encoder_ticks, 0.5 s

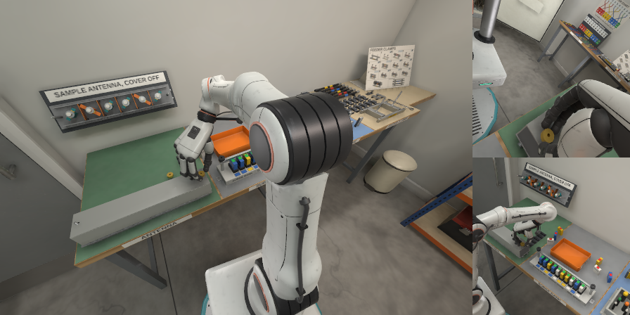R joints -2 10 101 -6 112 -164, 461 119 109, -1 1 -100, -57 82 2, 23, tips 21 44 176, 34 88 178, 9 89 178, -14 57 93, -30 56 84. Torso joints 394. Base. Camera 18 131 611, 67 -23 -71, -32 -95 0
2025,2159,3194,1984,3328,178,23,21,44,176,34,88,178,9,89,178,-14,57,93,-30,56,84,394,0,0,2048

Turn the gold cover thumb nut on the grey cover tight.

2063,2081,3286,2124,3163,403,16,21,50,176,33,84,178,9,91,178,-14,57,93,-30,56,84,394,0,0,2048
